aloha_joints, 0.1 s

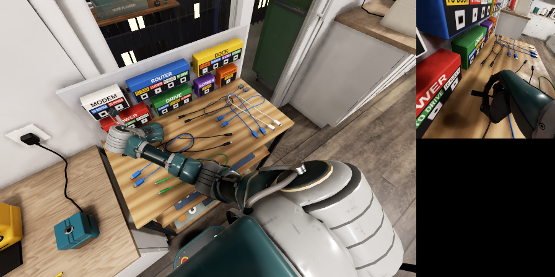R joints 28 -1 -35 78 -29 -105 124, 591 -80 42, 40 -1 -91, -3 -100 0, 0, tips 16 38 106, 21 53 108, 7 45 63, -11 43 56, -22 42 51. Torso joints 756. Base. Head -34 57. Camera 111 -41 663, 44 -30 -84, -57 -83 0
[0.496, -0.014, -0.604, 1.370, -0.506, -1.826, 2.159, 0.00, 0.016, 0.038, 0.106, 0.021, 0.053, 0.108, 0.007, 0.045, 0.063, -0.011, 0.043, 0.056, -0.022, 0.042, 0.051, 0.756, 0.000, 0.000, 0.000, -0.600, 1.000]

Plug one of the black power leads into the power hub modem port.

[0.503, -0.017, -0.602, 1.359, -0.505, -1.819, 2.159, 0.00, 0.018, 0.045, 0.103, 0.021, 0.046, 0.104, 0.007, 0.045, 0.063, -0.011, 0.044, 0.056, -0.022, 0.042, 0.051, 0.756, 0.000, 0.000, 0.000, -0.600, 1.000]
